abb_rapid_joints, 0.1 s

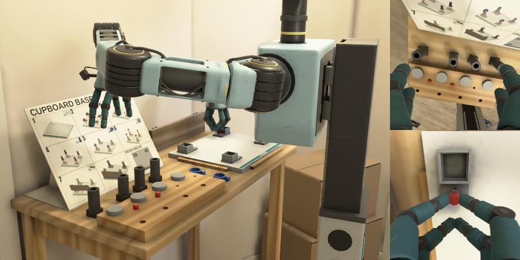R joints 78 82 -93 87 -91 75 15, 432 -510 28, 0 0 -100, -98 18 0, 9, tips 19 -13 130, 19 12 130, -19 5 130, -19 -6 130. L joints 97 31 -85 86 -84 99 -35, 513 122 208, 0 0 -100, 0 -100 0, 112, tips 19 66 131, 19 -66 131, -19 -66 131, -19 66 131. Torso joints 737. Base. Camera -163 1160 512, 37 -89 -27, -92 -38 0
T_ROB_R: MoveAbsJ [78.5,82.2,-93.3,86.6,-90.8,74.9,14.8], vmax, fine, tool0;
T_ROB_R: g_MoveTo 8.9;
T_ROB_R: Set_thumb [18.8,-13.3,130.4];
T_ROB_R: Set_index [18.6,11.8,130.1];
T_ROB_R: Set_middle [-18.6,5.1,129.9];
T_ROB_R: Set_ring [-18.6,-5.7,130.0];
T_ROB_L: MoveAbsJ [97.3,31.1,-84.8,85.7,-84.5,99.3,-34.7], vmax, fine, tool0;
T_ROB_L: g_MoveTo 111.7;
T_ROB_L: Set_thumb [18.6,66.1,131.0];
T_ROB_L: Set_index [18.6,-66.1,131.0];
T_ROB_L: Set_middle [-18.6,-66.1,131.0];
T_ROB_L: Set_ring [-18.6,66.1,131.0];
Set_torso [736.9];
Set_base [0.0,0.0,0.0];

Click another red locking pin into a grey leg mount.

T_ROB_R: MoveAbsJ [77.9,82.0,-93.5,86.4,-90.8,74.1,14.8], vmax, fine, tool0;
T_ROB_R: g_MoveTo 0.0;
T_ROB_R: Set_thumb [18.8,-2.6,126.6];
T_ROB_R: Set_index [18.6,-5.3,122.1];
T_ROB_R: Set_middle [-18.6,-9.4,121.7];
T_ROB_R: Set_ring [-18.6,8.8,122.1];
Set_base [-0.1,0.1,0.0];
